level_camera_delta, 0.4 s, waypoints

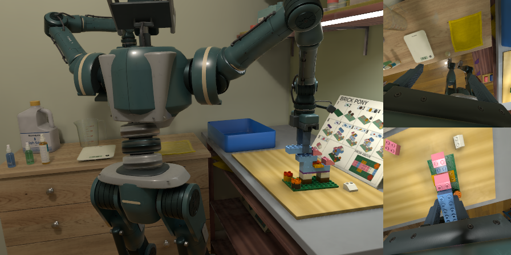R 366 318 1002, -1 100 -1, 11 -1 -99, 30. L -282 63 1444, 0 100 0, 95 0 -32, 110. Base. Camera 465, -1 23 97, 100 4 0

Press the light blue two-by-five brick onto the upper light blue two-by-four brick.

R502505500500500500470 L500500500 B500500500
